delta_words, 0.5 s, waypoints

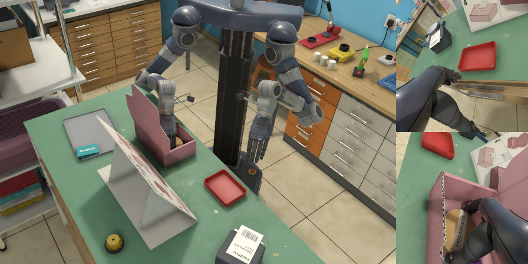R -85 1050 1090, 0 100 0, 9 0 -100, 87, tips 16 -3 124, 24 99 125, 6 98 125, -10 42 56, -22 42 51. L 236 968 989, 0 100 0, 31 0 95, 96, tips 15 12 123, 21 -106 124, 4 -106 125, -13 -107 122, -28 -104 102. Base. Camera 1068, 2 67 74, 100 -3 0

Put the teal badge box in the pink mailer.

R down 1 open 9t500491499i500507499m500508500r500498504l500498505 L right 0 B500500500
